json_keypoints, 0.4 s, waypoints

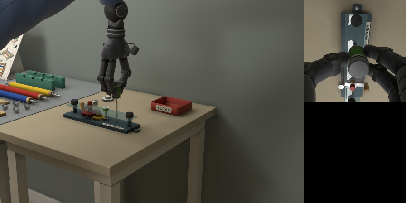R 701 -183 134, 0 1 -100, -99 -14 0, 18, tips 0 -21 175, 15 22 177, -15 18 177. Base. Camera -244 -1187 506, 72 64 -29, 67 -74 2
{"arm": {"points": [701.0, -183.6, 254.4, 720.1, -180.2, 134.4, 682.1, -185.8, 134.3], "thumb": [0.0, -20.9, 175.4], "index": [15.2, 21.8, 177.5], "middle": [-15.2, 18.3, 176.7]}, "base": [0.0, 0.0, 0.000]}

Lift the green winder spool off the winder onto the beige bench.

{"arm": {"points": [656.5, -195.1, 231.8, 668.2, -193.0, 111.7, 644.0, -196.5, 111.8], "thumb": [0.0, -13.4, 173.4], "index": [15.2, 13.7, 175.4], "middle": [-15.2, 16.3, 176.7]}, "base": [-0.1, 0.1, 0.000]}
